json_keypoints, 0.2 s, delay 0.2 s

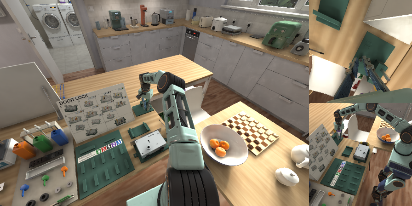R 685 -102 42, 0 2 -100, 69 72 1, 18. Base. Camera -4 104 771, 67 -27 -69, -37 -93 0
{"arm": {"points": [685.0, -104.2, 162.2, 671.6, -116.2, 42.0, 697.9, -88.6, 42.4]}, "base": [0.0, 0.0, 0.000]}

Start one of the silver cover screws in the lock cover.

{"arm": {"points": [685.0, -104.2, 162.1, 677.8, -109.8, 42.0, 691.6, -95.1, 42.2]}}
